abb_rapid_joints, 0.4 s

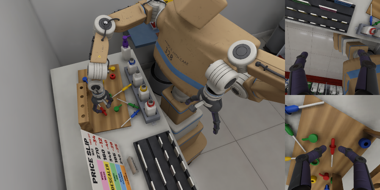R joints 97 3 -118 66 -67 17 154, 457 -134 928, -1 0 -100, 100 2 -1, 29, tips 0 -24 146, 0 22 147. L joints 162 45 -110 138 -74 56 -87, 220 270 1206, 0 0 -100, 0 -100 0, 126, tips 0 75 146, 0 -74 147. Torso joints 564. Base. Camera 608 443 1876, -32 -46 -83, -82 57 0
T_ROB_R: MoveAbsJ [97.1,3.1,-117.8,66.1,-67.1,17.1,153.6], vmax, fine, tool0;
T_ROB_R: g_MoveTo 29.4;
T_ROB_R: Set_thumb [0.0,-23.6,145.8];
T_ROB_R: Set_index [0.0,22.4,146.7];
T_ROB_L: MoveAbsJ [161.6,44.6,-109.6,138.0,-73.5,56.4,-86.8], vmax, fine, tool0;
T_ROB_L: g_MoveTo 126.1;
T_ROB_L: Set_thumb [0.0,74.6,146.0];
T_ROB_L: Set_index [0.0,-74.0,146.6];
Set_torso [563.8];
Set_base [0.0,0.0,0.0];

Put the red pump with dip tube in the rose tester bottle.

T_ROB_R: MoveAbsJ [96.6,2.8,-118.0,65.7,-66.9,16.6,153.7], vmax, fine, tool0;
T_ROB_R: g_MoveTo 30.4;
T_ROB_R: Set_thumb [0.0,-24.0,145.9];
T_ROB_R: Set_index [0.0,22.5,147.0];
T_ROB_L: MoveAbsJ [161.6,44.6,-109.6,138.0,-73.5,56.4,-86.9], vmax, fine, tool0;
Set_base [0.2,-0.1,0.0];
